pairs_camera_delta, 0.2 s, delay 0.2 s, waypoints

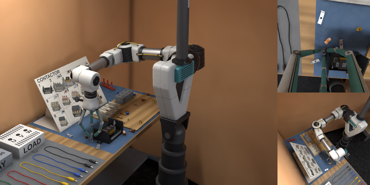R -233 202 1982, -3 91 42, 82 -22 53, 26, tips 0 -19 199, 17 10 199, -17 10 200. Base. Camera 1886, 2 -91 -42

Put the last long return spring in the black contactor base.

position x=+0 y=+0 z=+0 rotation rx=+0.1 ry=+0.2 rz=-0.5 grip=-16 thumb thumb_x=+0 thumb_y=+8 thumb_z=+0 index index_x=-7 index_y=-4 index_z=+0 middle middle_x=+8 middle_y=-4 middle_z=+0 | base forward=+0 left=+0 turn_left=+0.0
